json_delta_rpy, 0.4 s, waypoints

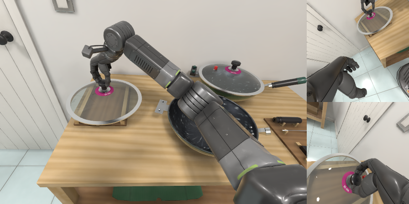R 679 -145 124, 0 0 -100, 93 38 0, 36, tips 15 21 125, 24 71 126, 7 73 125, -10 42 57, -22 42 52. L 422 240 202, -25 9 -96, -91 33 26, 67, tips 15 -6 124, 21 -88 126, 4 -87 125, -12 -88 122, -27 -87 110. Base. Head -30 33. Camera 138 -43 460, 65 -42 -64, -50 -87 7

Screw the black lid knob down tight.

{"right": {"position": {"x": -0.2, "y": -0.3, "z": 0.0}, "grip": 0.46, "thumb": {"thumb_x": -3.0, "thumb_y": -4.5, "thumb_z": 0.0}, "index": {"index_x": 4.7, "index_y": 3.1, "index_z": -0.1}, "middle": {"middle_x": 1.8, "middle_y": 5.3, "middle_z": -0.1}, "ring": {"ring_x": 0.1, "ring_y": -1.1, "ring_z": 2.8}, "little": {"little_x": -0.2, "little_y": -0.7, "little_z": 1.9}}, "left": {"position": {"x": -0.1, "y": -0.3, "z": 0.1}, "thumb": {"thumb_x": 0.1, "thumb_y": -0.5, "thumb_z": 0.0}, "index": {"index_x": 0.0, "index_y": -0.6, "index_z": -0.1}, "middle": {"middle_x": 0.0, "middle_y": -0.5, "middle_z": 0.0}, "little": {"little_x": -0.5, "little_y": -3.3, "little_z": -1.5}}, "base": {"forward": -0.1, "left": -0.1, "turn_left": 0.0}}
